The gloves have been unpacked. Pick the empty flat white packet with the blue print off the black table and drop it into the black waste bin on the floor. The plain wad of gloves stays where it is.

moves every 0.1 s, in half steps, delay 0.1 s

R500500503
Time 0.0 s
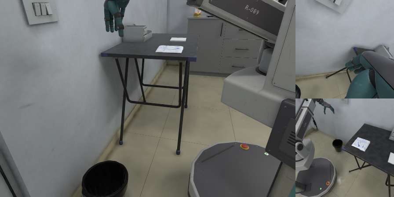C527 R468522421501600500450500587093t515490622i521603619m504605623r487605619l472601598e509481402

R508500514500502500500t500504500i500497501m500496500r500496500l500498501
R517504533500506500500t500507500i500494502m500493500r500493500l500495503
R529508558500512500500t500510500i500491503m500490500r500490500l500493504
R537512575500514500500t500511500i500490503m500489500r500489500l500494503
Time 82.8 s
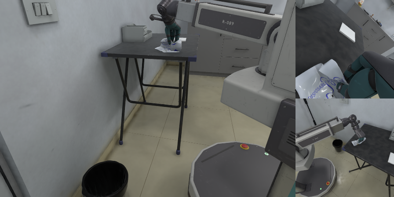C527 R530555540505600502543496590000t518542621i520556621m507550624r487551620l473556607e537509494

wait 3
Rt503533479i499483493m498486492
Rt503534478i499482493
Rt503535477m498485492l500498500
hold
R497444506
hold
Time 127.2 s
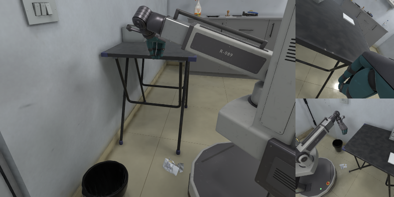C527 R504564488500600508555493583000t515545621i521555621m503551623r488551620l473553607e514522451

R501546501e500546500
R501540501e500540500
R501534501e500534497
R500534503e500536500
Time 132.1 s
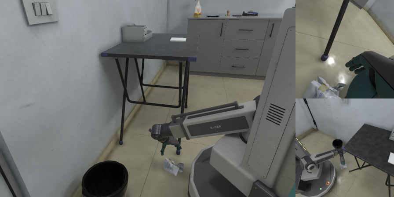C527 R529713480499600500583500555093t515490622i521604619m504605623r487606619l471601598e529651452

hold
R500500500
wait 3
R501500501
hold
R501502501
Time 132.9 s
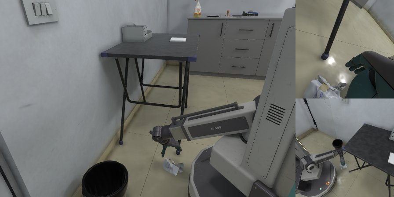C527 R530715480499600500583500555093t515490622i521604619m504605623r487606619l471601598e529652452

hold
hold
hold
R498514507499502499500
R495532513
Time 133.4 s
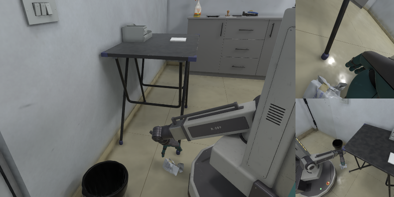C527 R530715480499600500583500555093t515490622i521604619m504605623r487606619l471601598e528653453

R492550515500502500500
R494558514500502500500
R497564511
R497568508500502500500
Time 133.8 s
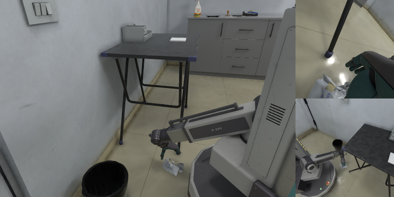C527 R529726483500600500584500554093t515490622i521604619m504605623r487606619l471601598e526664456

R498568504
R499566501
R500558500
R499548501
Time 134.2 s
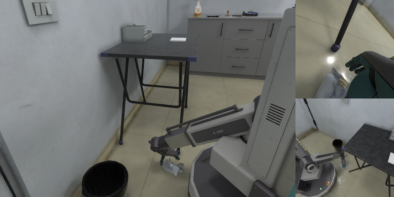C527 R528741484500600500585500553093t515490622i521604619m504605623r487606619l471601598e524676457

R500534500
R500524500
R500512500
R500504500
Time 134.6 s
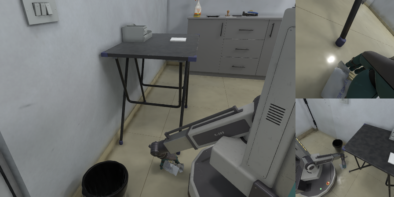C527 R528748484500600500585500553093t515490622i521604619m504605623r487606619l471601598e524681458

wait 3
R500502500t500504500i500497501m500496500r500495500l500498501
R500506500t500507500i500494502m500493500r500492500l500495503
Rt500510500i500491503m500490500r500489500l501493504
Rt500511500i500490503m500489500r500489500l501493503
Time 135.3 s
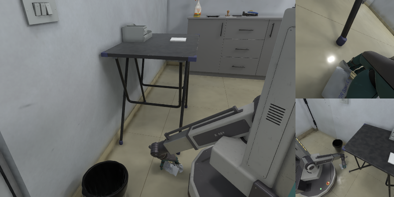C527 R528748484500600500585500553093t515493622i521601620m504602623r487601619l472600600e524682457

Rt500511500i500490502m500489500r500489500l500493503
Rt500511500i500489502m500489500r500489500l500492503
Rt500510500i500489501m500489500r500489500
Rt500508500i500489500m500488500r500489500l500494502
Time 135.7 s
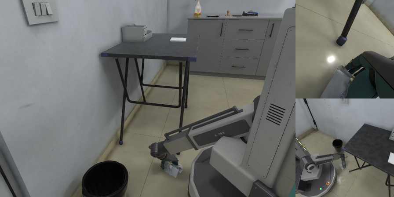C527 R528748484500600500585500553068t515506622i521589623m504588623r487588619l472591604e524682458

Rt500506500i500490500m500488500r500489500l500493502
Rt500505500i500491500m500488500r500490500l500493502
Rt500506500i500495500m500495500r500495500l500492502
Rt500500499i500495500m500495500r500495500l500498501
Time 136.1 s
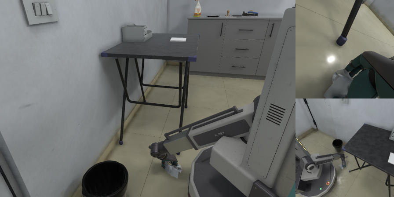C527 R528748484500600500585500553044t515515622i521575623m504573623r487573619l472581606e524682458

Rt500501500i500493500m500495500r500495500l500497501
Rt500501500r500495500l500495501
Ri500493500m500494500r500495500
Rt500504500i500493500m500494500r500495500l500495500
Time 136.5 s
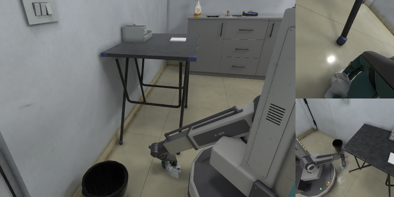C527 R528748484500600500585500553037t515517622i521569623m504568623r487568619l472577607e524682458

Rt500506500i500493499m500494500r500495500l500495500
Rt500507500i500494499m500494500r500495500l500495500
Rt500507499i500495499m500494499r500495500l500493500
Rt500507499m500494499r500495500l500494500
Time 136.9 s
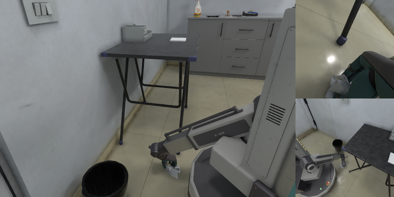C527 R528748484500600500585500553026t515521622i521562623m504562623r487563619l473571608e524682458

Rt500507500r500495500l500495500
Rl500496500
Rt500505500l500496500
Rt500507500l500496500
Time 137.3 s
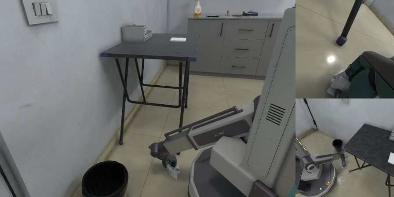C527 R528748484500600500585500553015t515528622i521559622m504556623r487557620l473564608e524682458

Rt499507499l500496500
Rt499507499l500497500
Rt500507500i500504501
Rt500506498i500502500r500498500l500497500
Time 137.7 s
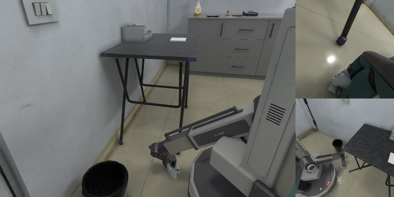C527 R528748484500600500585500553009t515534622i521559622m504556623r487556620l472560608e524682458

Rt501510496i500498499m500497499l500497500
Rt501509496i500495499m500496499r500497500l500496499
hold
hold
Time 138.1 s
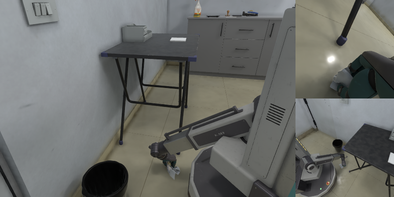C527 R528748484500600500585500553003t516540620i521560622m504556623r487554620l473556607e524682458

Rt500504499
Rt500504499r500499500
Rm501497499l500499500
Rt500505499r500498500
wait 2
Ri500497499l500499500
Rm500497499
R500496500
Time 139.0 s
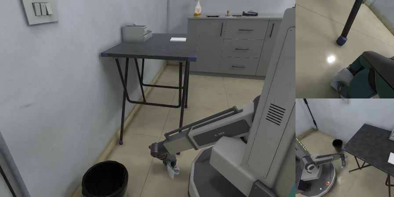C527 R528748484500600500585500553000t516541621i521558622m504554622r487552620l473554607e524682458

R500490500
R500482500
R500474500
R499466499
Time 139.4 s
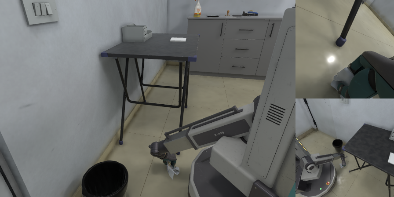C527 R528746484500600500585500553000t516541621i521558622m504554623r487552620l473553607e524679457

R496460496
R493458496
R493458496
R492458494
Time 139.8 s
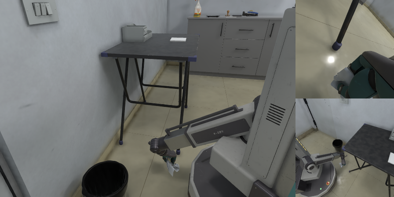C527 R528738483500600500585500553000t516541621i521558622m504554623r487552620l473553607e524673457

R490458493
R488462490
R486462488
R485462487
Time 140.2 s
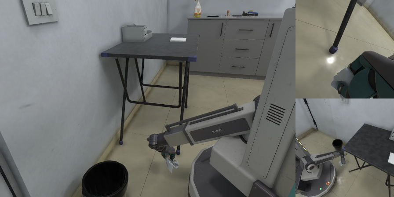C527 R525728481500600500585500553000t516541621i521558622m504554623r487552620l473553607e522663454

R483462488
R482464487
R481466485
R479466484
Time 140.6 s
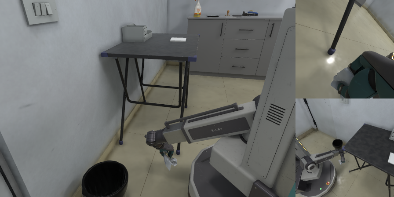C527 R522721479500600500585500553000t516541621i521558622m504554623r487552620l473553607e520658452

R481470485
R482474487
R486480488
R490488493
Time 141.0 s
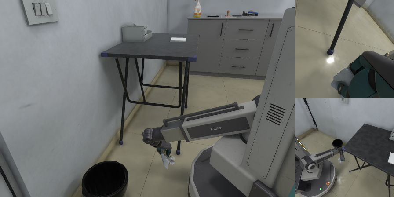C527 R518715475500600500585500553000t516541621i521558622m504554623r487552620l473553607e517653450

hold
hold
hold
R496486498
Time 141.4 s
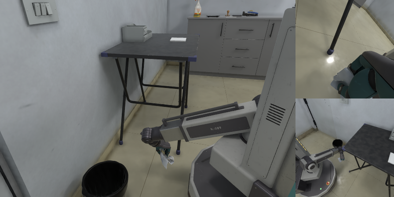C527 R517713474500600500585500553000t516541621i521558622m504554623r487552620l473553607e516652449

R489470494501498501500
R485456490503494503500
R479448487504492504500
R472442482504492504500
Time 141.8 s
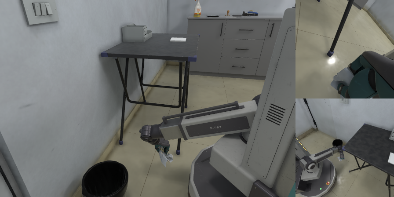C527 R513705472498600502583500556000t516541621i521558622m504554623r487552620l473553607e515644446

R468438481507490504500
R465438478508490506500
R464440476507488507500
R461444473507488507500
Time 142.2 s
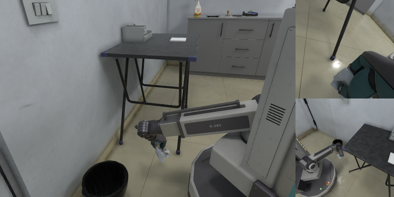C527 R507693468495600506579500561000t516541621i521558622m504554623r487552620l473553607e513636440

R460446475510488507500
R457448472510486507500
R456448470510486507500
R456452470508486509500
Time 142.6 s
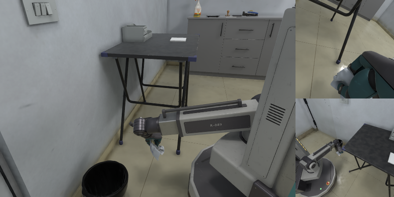C527 R498682463489599512572500569000t516541621i521558622m504554623r487552620l473553607e510627432

R456454470510484510500
R453456467510484510500
R452456466511484509500
R449458466511484509500
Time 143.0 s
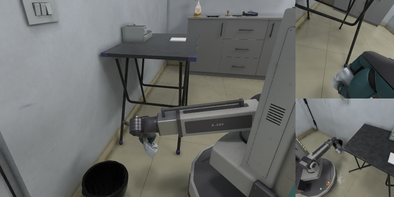C527 R488672456481597518565499576000t516541621i521558622m504554623r487552620l473553607e507620423

R449462466511484509500
R449466466510484510500
R447466464510484510500
R446468463511484509500
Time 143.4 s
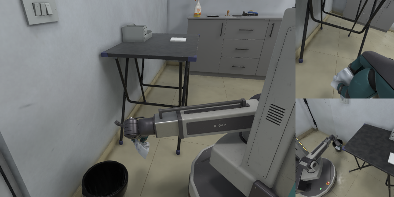C527 R476664449472593522555496583000t516541621i521558622m504554623r487552620l473553607e503616414

R446472463511484509500
R445476461508484509500
R443478460508486509500
R442482461510486510500
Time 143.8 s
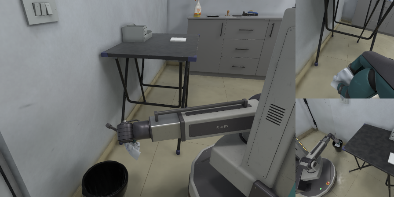C527 R464658440465590526546493589000t516541621i521558622m504554623r487552620l473553607e498613405

R441486460511486509500
R441492460510486507500
R441498460507486507500
R443504460507486507500
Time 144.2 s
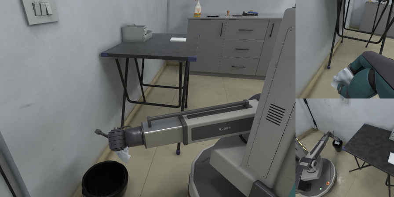C527 R450656431456585528536488592000t516541621i521558622m504554623r487552620l473553607e490614394

R442510458507488507500
R442520461507490507500
R446526463505490506500
R456530470504490504500
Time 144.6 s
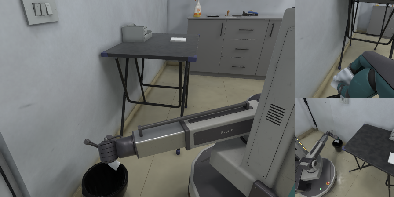C527 R437659422450582529530485594000t516541621i521558622m504554623r487552620l473553607e482620386

R464528476504492504500
R475526482
R483520488501498501500
R492510494501498501500
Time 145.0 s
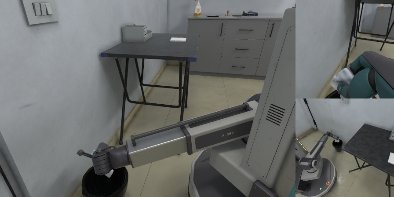C527 R432665418448580529527483595000t516541621i521558622m504554623r487552620l473553607e478625382

hold
hold
hold
R503508500
R506518500
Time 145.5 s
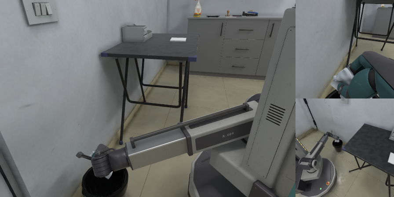C527 R431665417447580529526483595000t516541621i521558622m504554623r487552620l473553607e478627382

R509528497
R509536497
R509540497
R507544499
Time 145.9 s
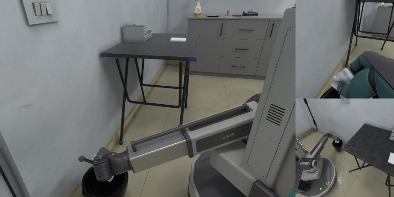C527 R433671417447580529526483595000t516541621i521558622m504554623r487552620l473553607e479631381

R506546497
R504546499
R503542500
R501534501
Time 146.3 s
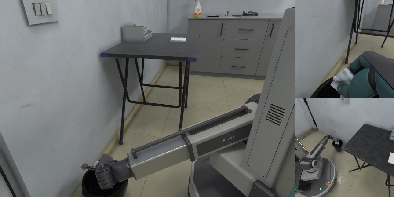C527 R434682416447580529526483595000t516541621i521558622m504554623r487552620l473553607e480642381

R500526500
R500516500
R500508500
hold
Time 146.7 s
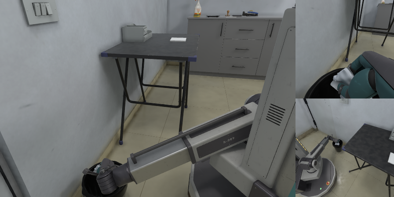C527 R434687416447580529526483595000t516541621i521558622m504554623r487552620l473553607e479645381

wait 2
Rt500501499i500501500m500501500r500503501l499503501
Rt499485502i500514502m499515502r499516502l497518501
Rt499467502i500529501m499533501r499534501l497529499
Rt499463502i500532500m500535500r500535499l500534496
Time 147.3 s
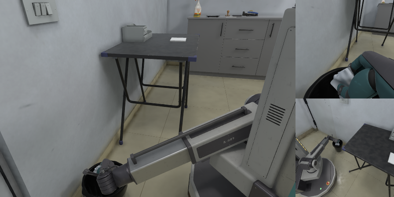C527 R434687416447580529526483595025t515529623i521570623m504567624r486566622l470568608e479645381

Rt500472500r501523498
Rt500487499m501511499r501511498
Rt500496499r501506499l501505498
hold
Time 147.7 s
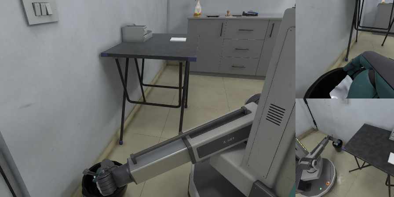C527 R434687416447580529526483595074t515503623i521592622m504592623r487591620l472591603e479645381

hold
hold
hold
hold
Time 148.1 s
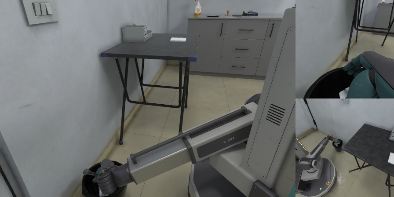C527 R434687416447580529526483595074t515503622i521592622m504592623r488593619l472593603e479645381

hold
hold
hold
hold
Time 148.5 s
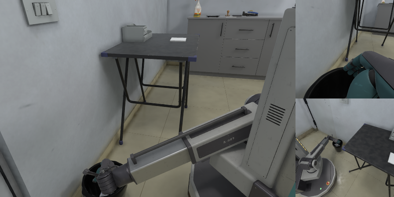C527 R434687416447580529526483595074t515503622i521592622m504592623r488593619l472593603e479645381

hold
hold
hold
hold
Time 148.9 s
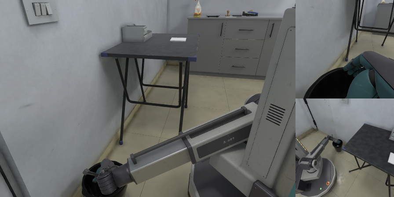C527 R434687416447580529526483595074t515503622i521592622m504592623r488593619l472593603e479645381

hold
hold
hold
hold
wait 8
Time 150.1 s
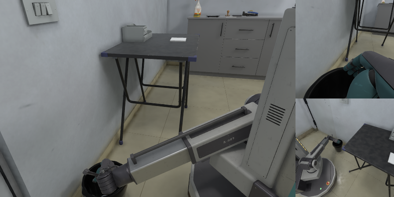C527 R434687416447580529526483595074t515503622i521592622m504592623r488593619l472593603e479645381

hold
hold
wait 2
R503478500
R506452500
